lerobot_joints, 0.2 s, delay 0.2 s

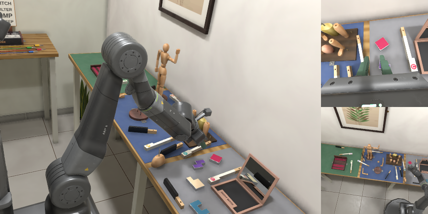R joints 3 27 105 -145 -10 -35, 613 45 99, 63 7 -77, 2 -100 -7, 28. Torso joints 360. Base. Camera -108 -697 799, 49 73 -48, 86 -49 13
{"j1.pos": 3.3, "j2.pos": 27.1, "j3.pos": 105.2, "j4.pos": -145.0, "j5.pos": -10.3, "j6.pos": -35.5, "grip.pos": 25, "t1.pos": 360.2, "forward.pos": 0.0, "left.pos": 0.0, "turn_left.pos": 0.0}

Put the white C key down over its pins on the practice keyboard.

{"j1.pos": 13.4, "j2.pos": 35.4, "j3.pos": 92.6, "j4.pos": -153.3, "j5.pos": -22.1, "j6.pos": -37.2, "grip.pos": 25, "t1.pos": 360.2, "forward.pos": 0.0, "left.pos": 0.0, "turn_left.pos": 0.0}
